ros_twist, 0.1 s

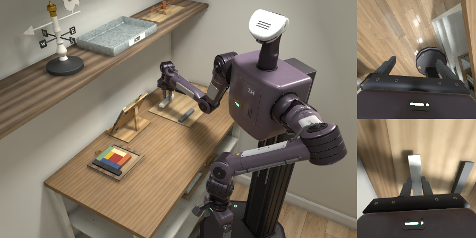R 164 -684 72, 0 0 -100, -58 81 0, 26. L 424 285 175, 0 0 -100, 0 -100 0, 110. Base. Camera 845 831 1152, -36 -72 -60, -89 45 0

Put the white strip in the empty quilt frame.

right_twist: {linear: {x: 0.049, y: 0.269, z: 0.006}, angular: {x: 0.04, y: 0.02, z: 0.99}}
right_gripper: {position: 0.016}
left_twist: {linear: {x: 0.000, y: 0.000, z: 0.000}, angular: {x: 0.00, y: 0.00, z: 0.00}}
left_gripper: {position: 0.110}
cmd_vel: {linear: {x: 0.000, y: 0.000}, angular: {z: 0.00}}
